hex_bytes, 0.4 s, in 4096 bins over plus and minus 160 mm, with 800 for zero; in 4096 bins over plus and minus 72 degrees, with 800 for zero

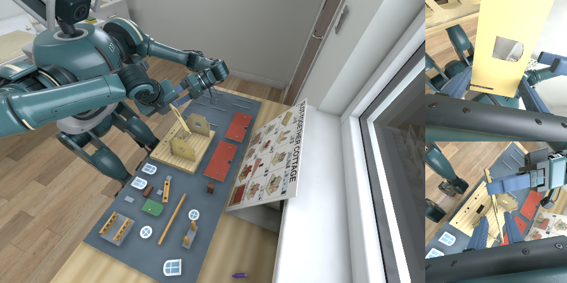R -122 409 490, 17 80 58, 82 -44 37, 30. L -130 451 576, -82 43 -36, -17 -80 -57, 85. Base. Camera 679, 4 76 65, 100 -5 0

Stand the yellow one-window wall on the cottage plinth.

7EB7F3945803804804BA78008008008008008004FB800800800
